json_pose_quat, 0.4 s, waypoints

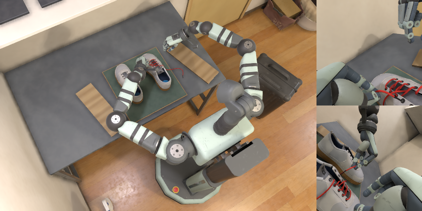R 597 -90 934, 4 30 -95, 26 92 30, 8, tips 13 24 104, 13 54 105, 6 36 62, -8 34 56. L 588 43 901, -1 -46 -89, -98 18 -8, 0, tips 13 -36 104, 14 -44 106, 5 -37 56, -8 -35 50. Base. Camera -35 455 2260, 26 -23 -94, -52 -85 6
{"right": {"position": [0.597, -0.090, 0.934], "rotation": [0.001, -0.134, -0.979, -0.155], "gripper": 0.008, "thumb": [0.013, 0.024, 0.104], "index": [0.013, 0.054, 0.105], "middle": [0.006, 0.036, 0.062], "ring": [-0.008, 0.034, 0.056]}, "left": {"position": [0.588, 0.043, 0.901], "rotation": [0.156, 0.614, -0.752, 0.182], "gripper": 0.000, "thumb": [0.013, -0.036, 0.104], "index": [0.014, -0.044, 0.106], "middle": [0.005, -0.037, 0.056], "ring": [-0.008, -0.035, 0.050]}, "base": [0.000, 0.000, 0.000]}

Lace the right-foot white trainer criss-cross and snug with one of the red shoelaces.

{"right": {"thumb": [0.013, 0.025, 0.104], "ring": [-0.008, 0.034, 0.055]}, "left": {"position": [0.587, 0.041, 0.899], "gripper": 0.001, "thumb": [0.013, -0.043, 0.102], "index": [0.015, -0.037, 0.103]}}
